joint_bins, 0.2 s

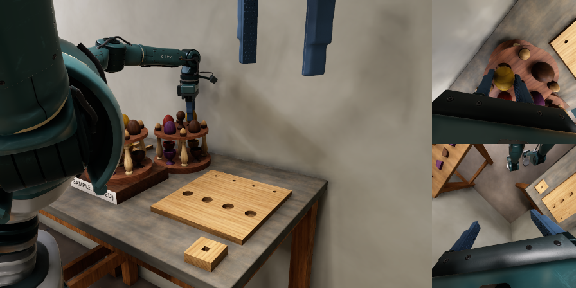R joints 6 134 27 111 -37 98 -146, 297 -291 456, 0 0 -100, 0 100 0, 110. L joints 98 53 -113 41 -75 84 -44, 534 556 166, 0 0 -100, -50 -86 0, 41. Torso joints 457. Base. Camera 67 -613 492, 41 85 -33, 90 -44 -1

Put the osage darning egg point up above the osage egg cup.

128 128 128 128 128 128 128 255 124 126 129 125 129 125 127 73 128 128 128 128
